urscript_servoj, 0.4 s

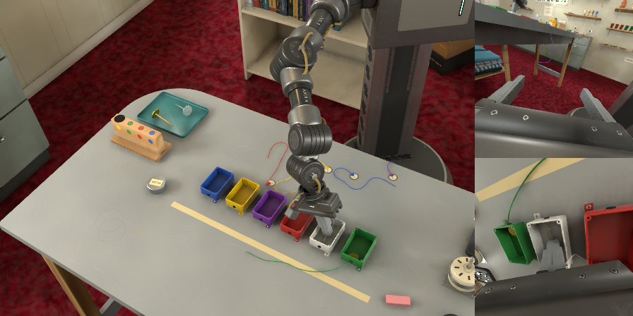R joints 94 36 -118 50 -53 28 -31, 699 -417 869, 24 25 -94, -54 -77 -34, 0. L joints 52 38 -99 69 -8 60 -143, 474 138 745, -14 -98 -13, -99 14 -3, 110. Torso joints 699. Camera 1514 -609 2062, -68 -2 -73, 7 99 -8
servoj([1.6403, 0.6329, -2.0568, 0.8646, -0.9177, 0.4898, -0.5415]) # right
rq_move(255) # right
servoj([0.9032, 0.6662, -1.7224, 1.2036, -0.1347, 1.0470, -2.4878]) # left
rq_move(0) # left
set_torso([0.699])

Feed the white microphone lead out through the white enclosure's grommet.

servoj([1.6472, 0.6807, -2.0282, 0.9732, -0.8879, 0.3688, -0.5188]) # right
servoj([0.9031, 0.6659, -1.7223, 1.2026, -0.1347, 1.0477, -2.4876]) # left
